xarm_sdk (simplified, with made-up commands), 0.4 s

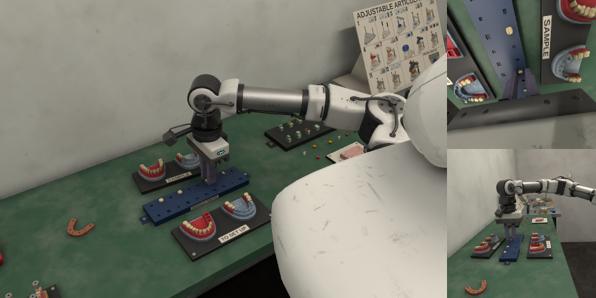R 726 100 28, 0 0 -100, 98 22 0, 16. Base. Camera -19 338 689, 75 -28 -60, -36 -93 -1
arm.set_servo_cartesian([726.3, 100.0, 28.3, 179.9, 0.1, 102.5])
arm.set_gripper_position(125)
base.move(0.0, 0.0, 0.0)

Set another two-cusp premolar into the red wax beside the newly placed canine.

arm.set_servo_cartesian([726.2, 99.8, 28.1, 179.9, 0.1, 102.5])
arm.set_gripper_position(12)
